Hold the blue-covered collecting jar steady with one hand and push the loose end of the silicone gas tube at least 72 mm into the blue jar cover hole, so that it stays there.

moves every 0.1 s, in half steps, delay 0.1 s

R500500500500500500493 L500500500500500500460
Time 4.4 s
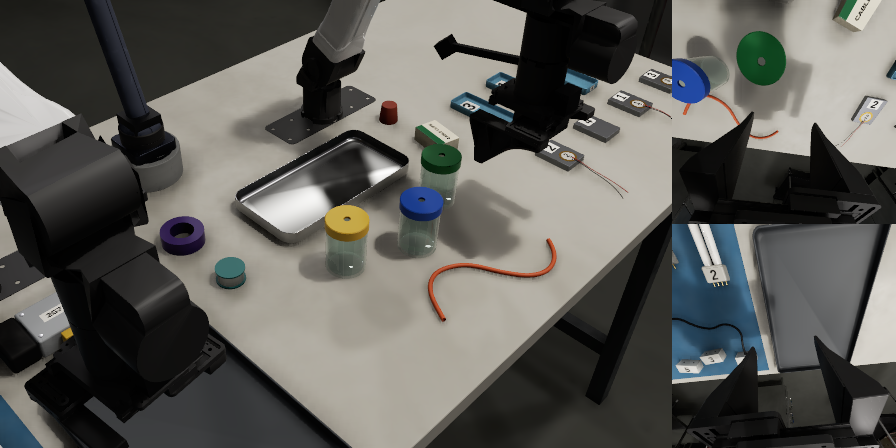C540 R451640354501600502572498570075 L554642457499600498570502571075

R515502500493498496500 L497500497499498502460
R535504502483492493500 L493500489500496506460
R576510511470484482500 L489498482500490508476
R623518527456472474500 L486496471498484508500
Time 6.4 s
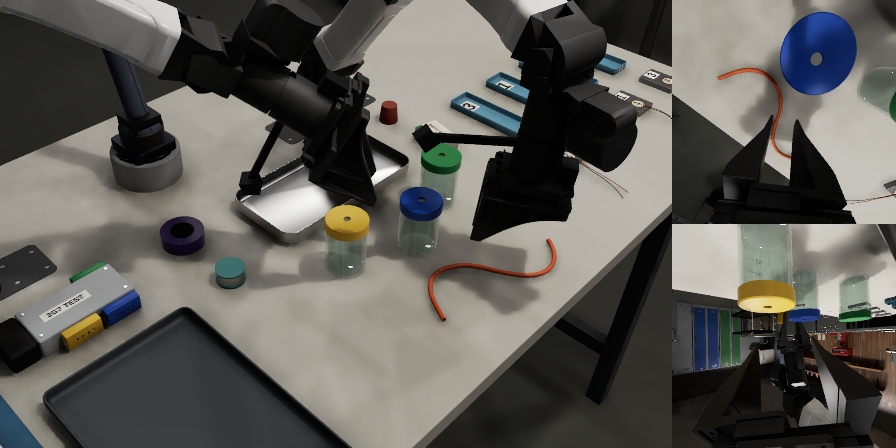C540 R513637432587549491509503600068 L544656428486599492518510598028

R522522536 L493544467498484506500
L496530474
R510512501502506492500 L495522484499494504500
R507506498501504496500 L494522494503498503500
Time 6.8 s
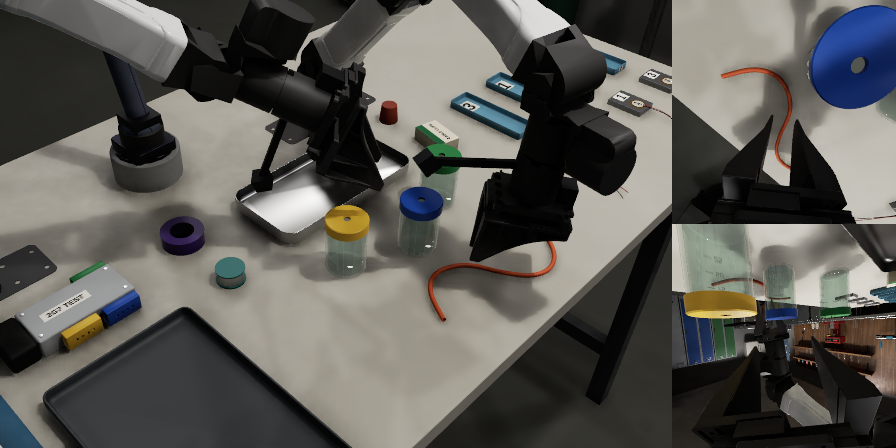C540 R515638437590544493508501600068 L545659425486599491512511599028

L494520498
L494520498505500504500
hold
hold
L496522501505498504500
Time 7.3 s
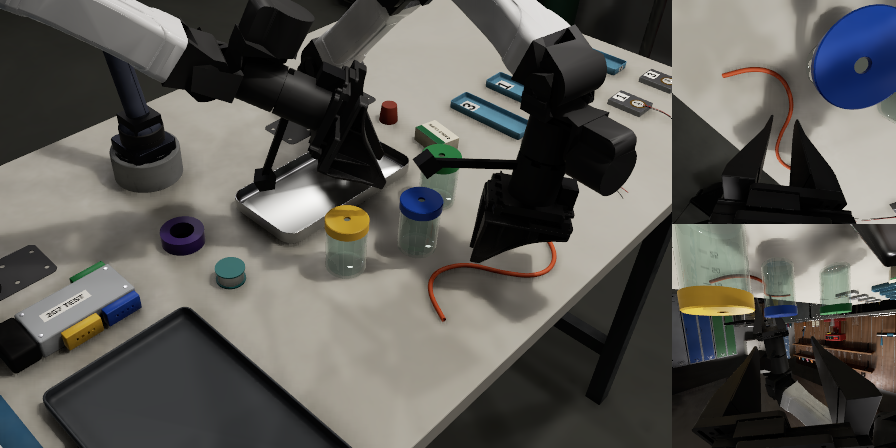C540 R515638437590543493508501600068 L545660425486599491512511599028

L500538508508494502500
L505558518510490501500
L504568522512488502500
L504570522
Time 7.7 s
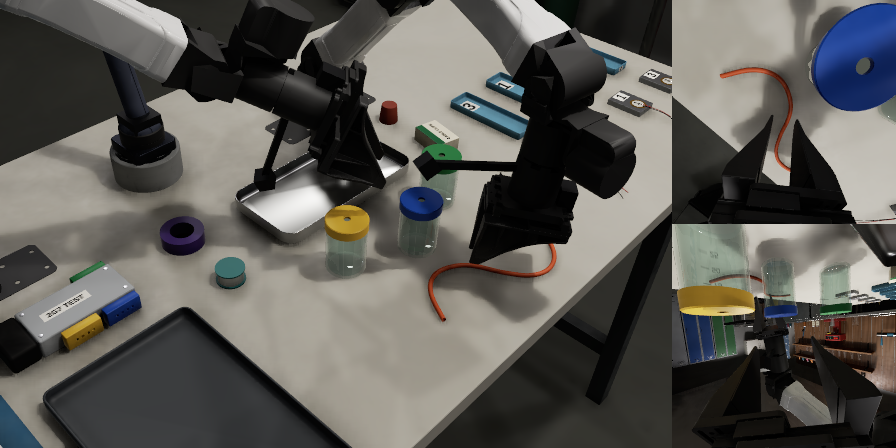C540 R515638437590543493508501600068 L544662426485599492511509599028

L507560511
L512554502
L513552500
L513556500
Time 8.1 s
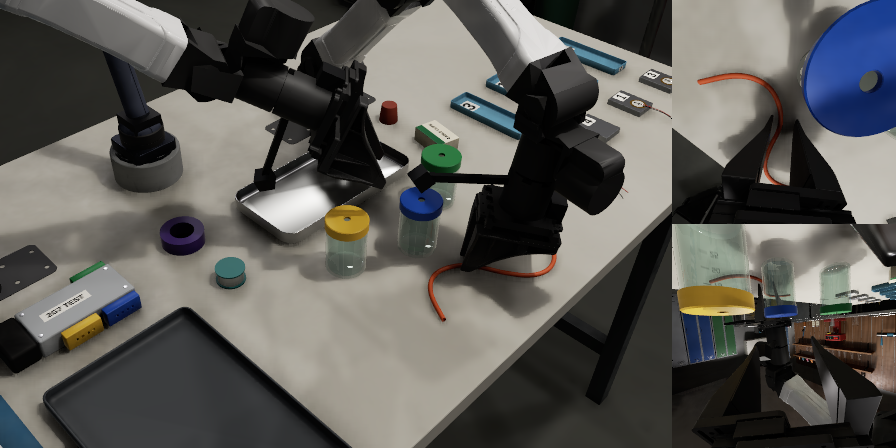C540 R515638437590543493508501600068 L543666428484599495509506599028

L513556500502494499500
hold
hold
L513556500503496497472
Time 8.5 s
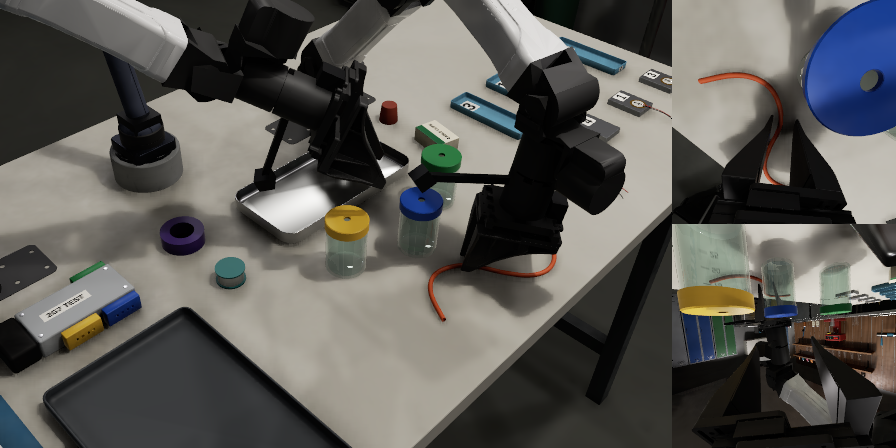C540 R515638437590543493508501600068 L543666428484599495508507599028

hold
hold
hold
hold
